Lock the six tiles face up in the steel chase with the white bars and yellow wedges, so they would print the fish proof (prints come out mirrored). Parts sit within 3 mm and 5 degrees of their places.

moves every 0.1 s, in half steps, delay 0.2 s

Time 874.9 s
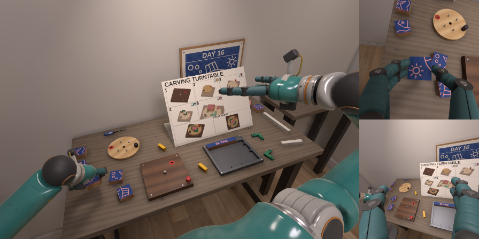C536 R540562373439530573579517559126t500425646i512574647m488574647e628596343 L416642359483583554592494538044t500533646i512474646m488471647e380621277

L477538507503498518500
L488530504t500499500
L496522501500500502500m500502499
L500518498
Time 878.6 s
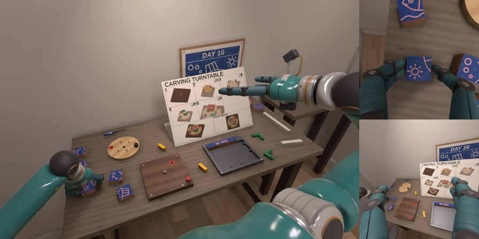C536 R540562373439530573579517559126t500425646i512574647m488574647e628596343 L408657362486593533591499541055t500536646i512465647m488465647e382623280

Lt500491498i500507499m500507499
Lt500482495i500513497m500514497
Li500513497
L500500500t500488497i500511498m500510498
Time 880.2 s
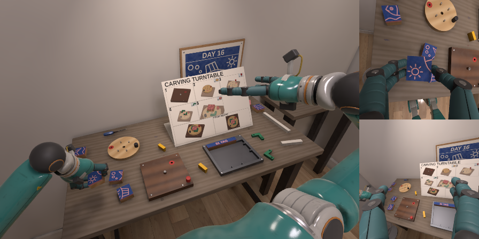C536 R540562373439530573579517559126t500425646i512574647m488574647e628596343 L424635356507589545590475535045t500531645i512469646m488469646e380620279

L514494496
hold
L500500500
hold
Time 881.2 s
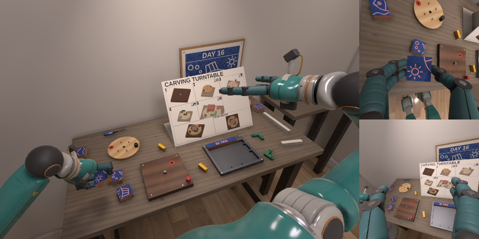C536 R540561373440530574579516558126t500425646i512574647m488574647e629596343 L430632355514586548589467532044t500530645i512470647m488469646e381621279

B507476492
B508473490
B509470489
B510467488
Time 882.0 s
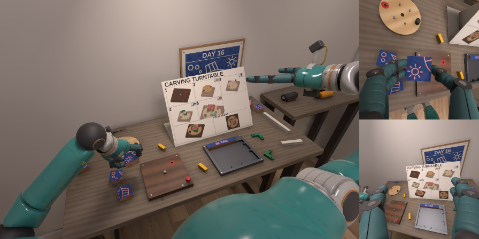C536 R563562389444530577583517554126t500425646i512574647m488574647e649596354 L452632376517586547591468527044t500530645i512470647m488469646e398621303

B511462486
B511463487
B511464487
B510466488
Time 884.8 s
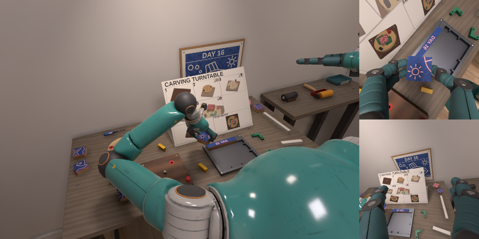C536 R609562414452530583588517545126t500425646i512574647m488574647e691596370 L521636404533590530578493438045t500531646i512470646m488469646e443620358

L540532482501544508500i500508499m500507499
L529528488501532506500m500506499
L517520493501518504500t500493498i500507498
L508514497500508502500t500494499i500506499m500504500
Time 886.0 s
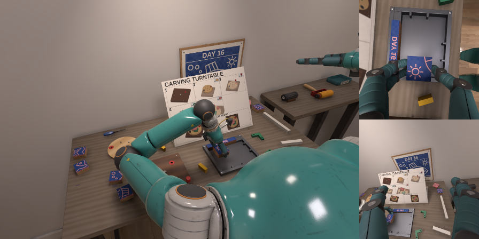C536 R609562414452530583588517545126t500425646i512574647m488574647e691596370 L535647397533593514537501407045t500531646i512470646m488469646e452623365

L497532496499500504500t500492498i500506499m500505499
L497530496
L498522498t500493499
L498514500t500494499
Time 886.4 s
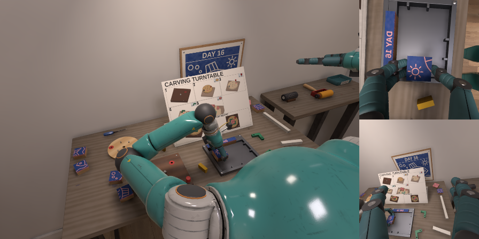C536 R609562414452530583588517545126t500425646i512574647m488574647e691596370 L535652397530594512537500407044t500531646i512470646m488470646e452625364

L498508500m500504499
Lt500494499i500505499
hold
hold
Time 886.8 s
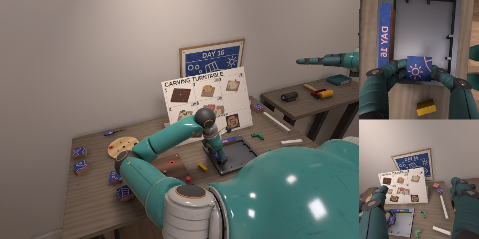C536 R609562414452530583588517545126t500425646i512574647m488574647e691596370 L534656396530594513537501407044t500531646i512470646m488470646e452627363

Lt500497500i500502500m500502500
Lt500500499i500501500m500501500
Lt500501500i500499500m500498500
Lt500503500i500497500m500497500
Lt500503500i500497500m500497500
hold
Lm500498500
Lm500498500
hold
Lm500499500
L500498498506498501500
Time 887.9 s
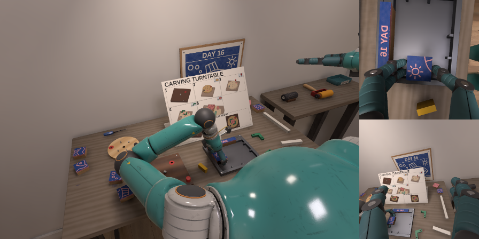C536 R609562414452530583588517545126t500425646i512574647m488574647e691596370 L534656396530595513537501407052t500535646i512467646m488466646e452627363

L501494496515496506500
L501490494526490512500m500501500e507498507
L501486492539486515500
L500486498536488513500
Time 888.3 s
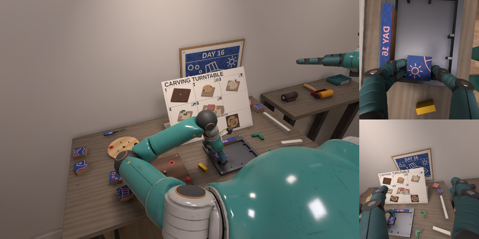C536 R609562414452530583588517545126t500425646i512574647m488574647e691596370 L534655396527594521539509408052t500535646i512466646m488465646e452627363

L497490508524492509500
L493496519513494504500
L490498526
L490500528
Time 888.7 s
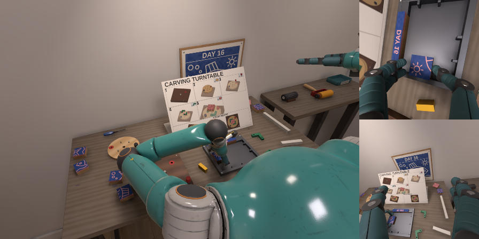C536 R609562414452530583588517545126t500425646i512574647m488574647e691596370 L533653397517589543544532416052t500535646i512466646m488466646e454625365

L490500526
L491500524
L494500517
hold
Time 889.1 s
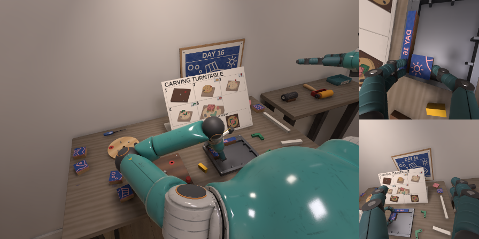C536 R609562414452530583588517545126t500425646i512574647m488574647e691596370 L531653403516589544545533417052t500535646i512466646m488466646e452624364

L500498500
L501490496
L501482496
L501476496
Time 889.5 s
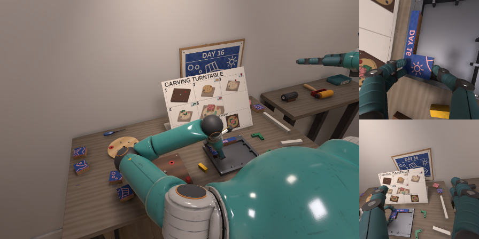C536 R609562414452530583588517545126t500425646i512574647m488574647e691596370 L531652404516589544545533417052t500536646i512466646m488466646e452624364

L502474498
L502480498
hold
L500498500
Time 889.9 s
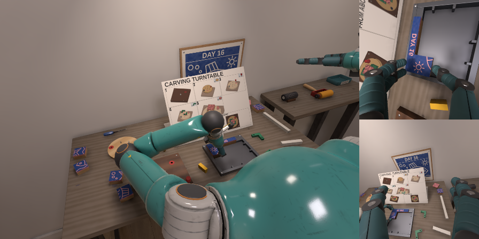C536 R609562414452530583588517545126t500425646i512574647m488574647e691596370 L531647403516588544545533417052t500536646i512466646m488466646e453621366

hold
hold
L488498500497498496500t500508500i500491500m500492500
L473494498495492491500t500517500i500483500m500483500
L450490493492486485500t500519500i500480500m500481500
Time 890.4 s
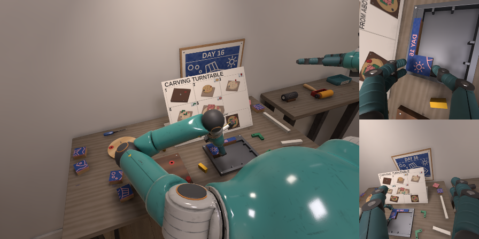C536 R609562414452530583588517545126t500425646i512574647m488574647e691596370 L531646403516589544545533417053t500536646i512466646m488466646e453620366

L430486492491480479500
L406484492488472475500m500493500
L387482488486466474500i500498500
L377482486489462477500e427494385
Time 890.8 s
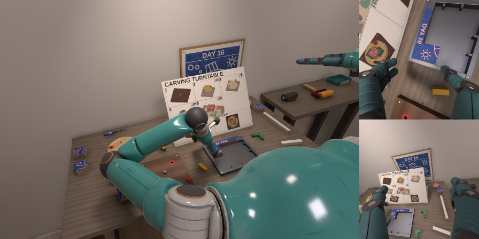C536 R609562414452530582588517545126t500425646i512574647m488574647e691596370 L519644402522589540559521422091t500555646i512446647m488447647e443621357

L373482486491458481500
L371484487494454487500
L371484487495454493500
L370488485497452496500
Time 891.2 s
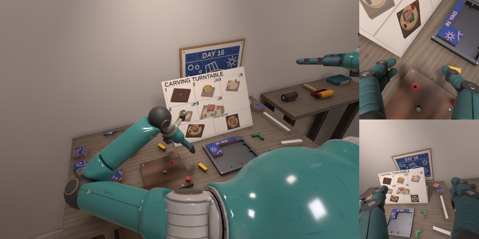C536 R609562414452530582588517545126t500425646i512574647m488574647e691596370 L492640399525588541581504442094t500556646i512445647m488445647e428619333

L370490485500452498500
L370494485502452500500
L371496487502450500500e494468420
L371500487500450502500
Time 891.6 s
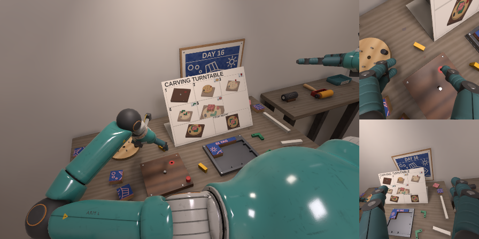C536 R609562414452530582588517545126t500425646i512574647m488574647e691596370 L463637395512588547597500474094t500556646i512445647m488445647e421611310

L371502487496450503500
L371502489490452499500
L371506489483452496500
L369508489475452492500
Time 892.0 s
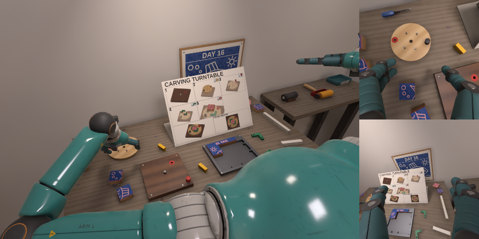C536 R609562414452530582588517545126t500425646i512574647m488574647e691596370 L435637392494588546599501511094t500556646i512445647m488445647e420604295

L371508491468452487500
L384512493463458483500
L402518494461464481500
L427520497467472483500
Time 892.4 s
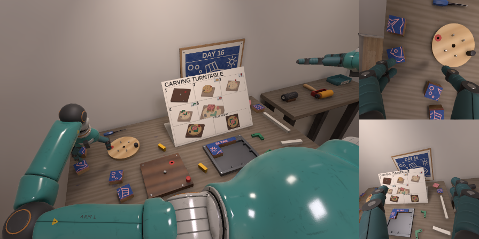C536 R609562414452530583588517545126t500425646i512574647m488574647e691596370 L406639389490596525589498545094t500556646i512445647m488445647e420601301

L449518499474480488500
L472514500485490494500
L488510502492496497500e505492521
L496506501
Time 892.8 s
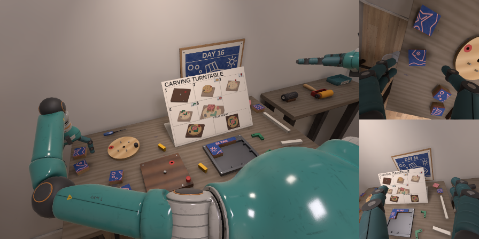C536 R609562414452530583588517545126t500425646i512574647m488574647e691596370 L392643387500600502579499562094t500556646i512445647m488445647e421604319

hold
hold
hold
L500516502t500494500i500504500m500504500
L498530502502500502500t500486500i500512500m500511500
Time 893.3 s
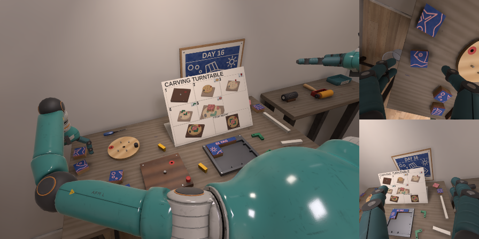C536 R609562414452530583588517545126t500425646i512574647m488574647e691596370 L391644387500600499578500562094t500556646i512445647m488445647e422603322

L498536502t500488500m500511500
L498534500i500512500m500511500
L500532502t500497500i500512500m500512500
L500526502t500497500i500512500m500512500
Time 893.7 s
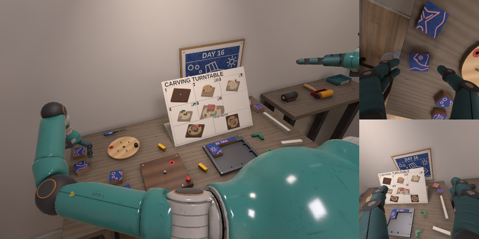C536 R609562414452530582588517545126t500425646i512574647m488574647e691596370 L391649387500600500578500562074t500545646i512454647m488454647e422605321

L500520500t500495500i500506500m500511500
L500514500t500489500i500505500m500505500
Lt500497499m500503499
Lt500486497i500513497m500511497
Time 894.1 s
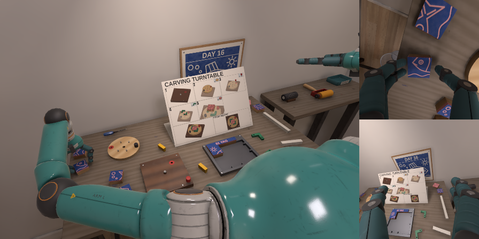C536 R609562414452530582588517545126t500425646i512574647m488574647e691596370 L390655388500600500578500562057t500541646i512467647m488467647e422608321

Lt500475492i500522494m500521494
Lt500472491i500523493m500522494
Lt500479494i500518495m500517496
L500492500t500483496i500514497m500514497
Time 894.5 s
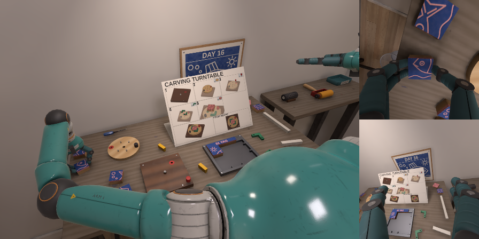C536 R609562414452530583588517545126t500425646i512574647m488574647e691596370 L391656388500600500578500562043t500532645i512472646m488473646e422608321

L500484500502500502500t500486497i500512498m500511498
L506474499505500503500t500489498i500510498m500509498
L516468500507502505500t500491498i500509498m500508498
L536462499516502510500t500492499i500507499m500506499
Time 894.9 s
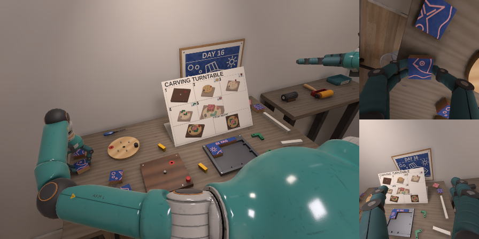C536 R609562414452530583588517545126t500425646i512574647m488574647e691596370 L391654388499600501578500562043t500533645i512473646m488473646e422607320

L558460498526504512500t500493499i500506499
L580464496534506513500t500493499m500505499
L599472498538506513500t500493499
L597482500533506505500i500505499
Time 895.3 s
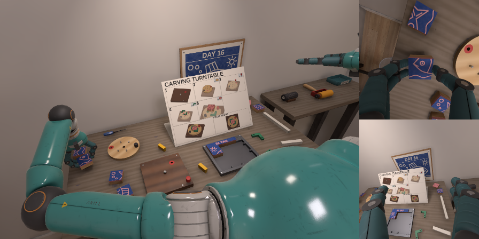C536 R609562414452530582588517545126t500425646i512574647m488574647e691596370 L398647388492599513579499561044t500534645i512473647m488473646e420603309

L587486501526508500500t500494499m500504499
L577488501524508497500e522406458
L591490501521508493500e537374478
L612488504516510487500e536392495
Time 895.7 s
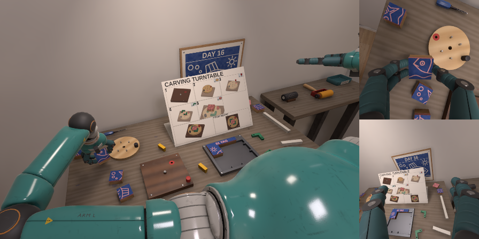C536 R609562414452530583588517545126t500425646i512574647m488574647e691596370 L418642388487592536583490555044t500534645i512473647m488473646e421590293

L620486503511512480500e510474499
L622492502503514477500
L622492506499514478500t500492499i500507499m500506499
L622496506495514479500
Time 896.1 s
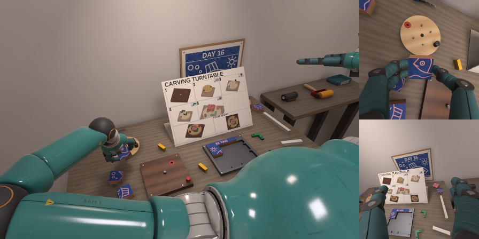C536 R609562414452530583588517545126t500425646i512574647m488574647e691596370 L441639389497588548585477548044t500534645i512473647m488473646e427572290

L624496506493514479500
L626498506491514481500t500493499i500506499
L626500506487512484500t500494499i500505499m500505499
L624502506486512488500t500495499i500504499m500504499
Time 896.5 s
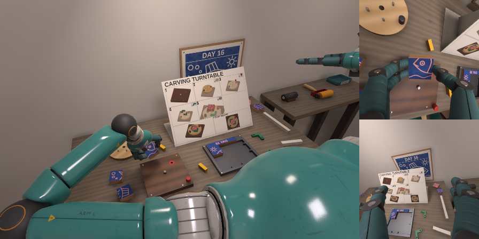C536 R609562414452530583588517545126t500425646i512574647m488574647e691596370 L468638390516588545584464540044t500534645i512473647m488473646e420598301

L626504506485512494500t500496499
L626506506482510501500m500503499
L628508506475510510500t500494499
L628510507473508520500t500492499i500505499m500505500
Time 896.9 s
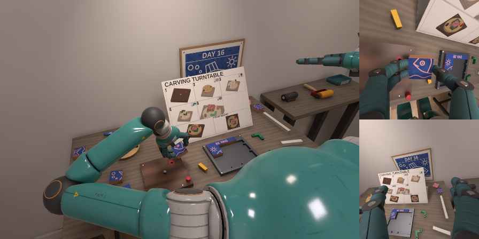C536 R609562414452530583588517545126t500425646i512574647m488574647e691596370 L496639391527590534585461536045t500534645i512473647m488473646e424611328

L620512507474508526500t500491498i500507498m500506499e619458650
L606514505474506530500e619436620
L581516504480504527500t500494499i500505499m500505499e601438584
L561518503485504520500t500495499m500504499e581450555
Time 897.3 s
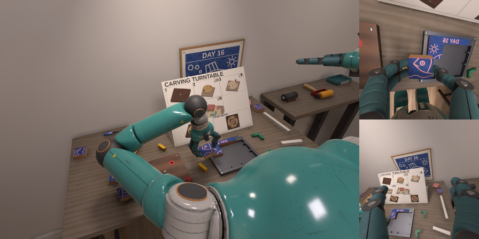C536 R609562414453531583588517544126t500425646i512574647m488574647e691596370 L522641393517598514591479536044t500534645i512473647m488473647e446609363

L536516501490502512500i500504499e549464529
L518510501e526478512
L506506501500500502500t500494499i500505499e511490504
Lt500493499m500505499e504496501
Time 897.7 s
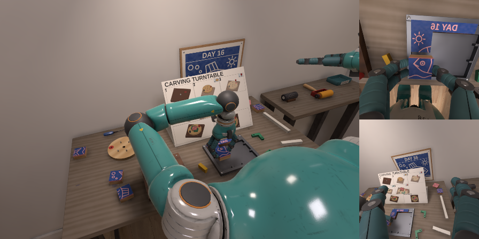C536 R609562414452530583588517545126t500425646i512574647m488574647e691596370 L536645393500600501594499535044t500534645i512473647m488473647e463597377

hold
hold
L498508500498502498500t500494499
L496518501
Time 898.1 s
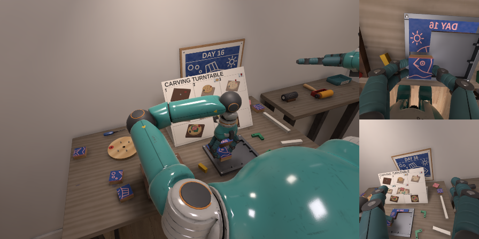C536 R609562414452530583588517545126t500425646i512574647m488574647e691596370 L537646393499600501593500535044t500534645i512473647m488473647e465596377

L496526503498502498500m500504499
L496530501
L496526501
L496518503
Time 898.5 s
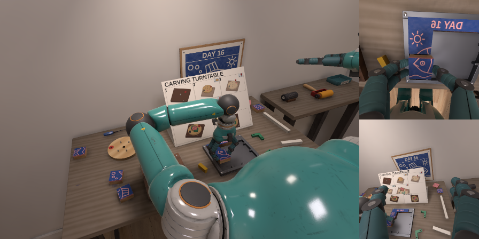C536 R609562414452530583588517545126t500425646i512574647m488574647e691596370 L536650393500600499594500534044t500534645i512473647m488473647e464598377

L496510503
L498506500
hold
hold
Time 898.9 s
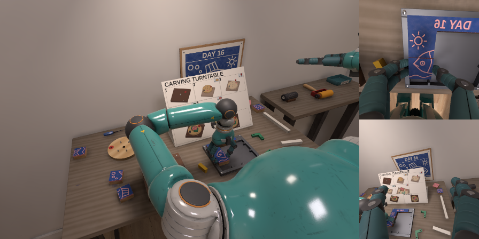C536 R609562414452530583588517545126t500425646i512574647m488574647e691596370 L535654394500600499594500534044t500534645i512473647m488473647e463601376

L500502500t500497500i500502500m500502500
Lt500499500i500500501m500500501
Lt500501500i500498500m500498500
Lt500503500i500497500m500497500
Lt500504500i500495500m500495500
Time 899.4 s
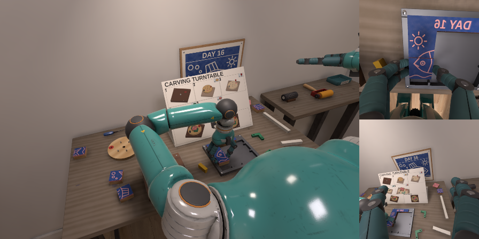C536 R609562414452530583588517545126t500425646i512574647m488574647e691596370 L535654394500600499594500534046t500535646i512473647m488473647e463601376

Lt500505500i500490500m500490500
Lt500502500i500489500m500489500
Lt500499500i500490500m500490500
L500502500500500498500i500495500m500496500
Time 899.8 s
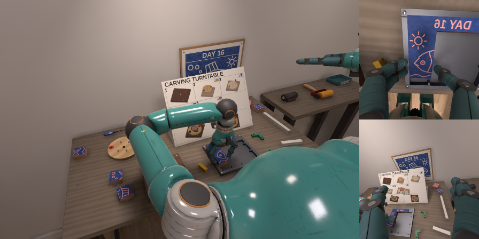C536 R609562414452530583588517545126t500425646i512574647m488574647e691596370 L535654394500600499594500534056t500540646i512467646m488467647e463601376

L500500500i500501500m500501500
L500492500
L500482500
L500474500
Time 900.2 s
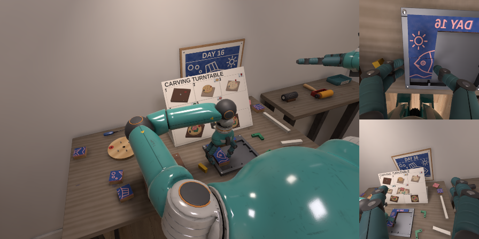C536 R609562414452530583588517545126t500425646i512574647m488574647e691596370 L535654394501600499594499534060t500538646i512461647m488461647e462602376

L500472500m500501500
L500478500
L500490500
hold
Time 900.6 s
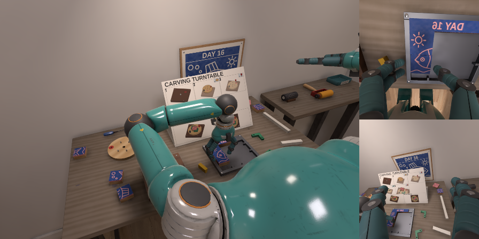C536 R609562414452530583588517545126t500425646i512574647m488574647e691596370 L535649394501600499594499534059t500538646i512462647m488462647e463599376

hold
L489496496503500495500t500509500i500492500m500492500
L474490488506500489500t500517500i500484500m500483500
L452484479510498482500t500516500i500484500m500484500
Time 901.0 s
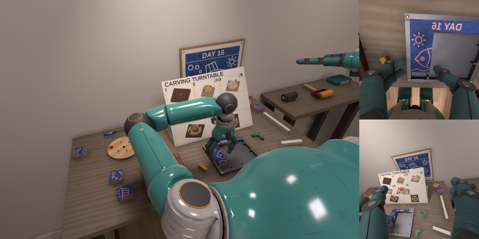C536 R609562414452530583588517545126t500425646i512574647m488574647e691596370 L535648394501600499594499534059t500539646i512462647m488462647e463598376

L435478469510496482500
L413472460508496485500
L398468454505496491500
L388470452500494502500e413466387
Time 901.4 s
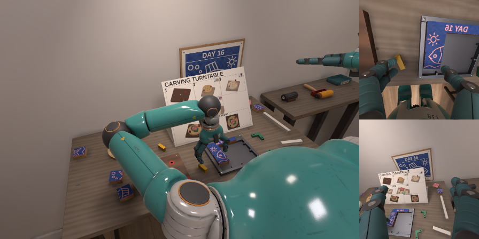C536 R609562414452530582588517545126t500425646i512574647m488574647e691596370 L524644388513599507592485535092t500555646i512446647m488446647e448599367

L382474451494494511500
L380482453488494516500
L380488455488494518500
L378496455490492516500
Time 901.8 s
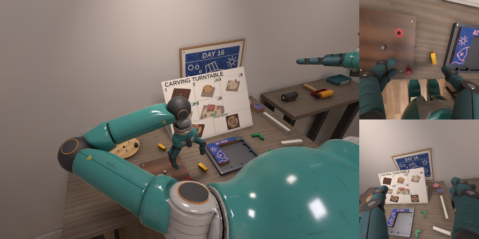C536 R609562414452530582588517545126t500425646i512574647m488574647e691596370 L499638378510599506591488539094t500556646i512445647m488446647e429593342

L376502453494492511500
L376508453497494505500
L376512455498494502500
L389518460500494502500
